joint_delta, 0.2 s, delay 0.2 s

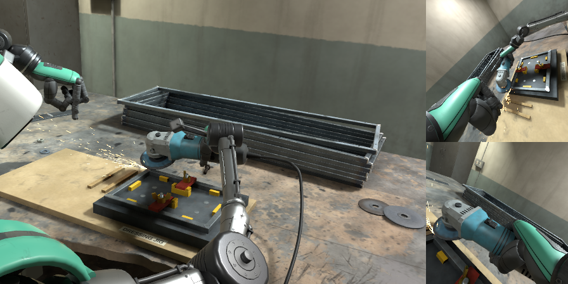R joints 95 15 -55 66 62 -47 11, 773 48 99, 23 38 -90, 79 47 40, 18, tips 17 30 121, 20 70 123, 4 58 121, -12 64 120, -27 69 109. L joints 137 83 -88 111 107 -63 -4, 560 278 205, 19 -14 -97, -79 56 -24, 0, tips 21 -44 80, 18 -45 124, 6 -44 74, -10 -40 66, -23 -38 60. Torso joints 75. Base. Camera 6 -509 500, 77 53 -35, 59 -80 7

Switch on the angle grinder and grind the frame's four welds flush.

R502496501497500503501485t502531487i500480495m500501500r500500500l501499500 L500502500502500500501500t500500500i499498500m500500500r500500500l500500500 B500500500
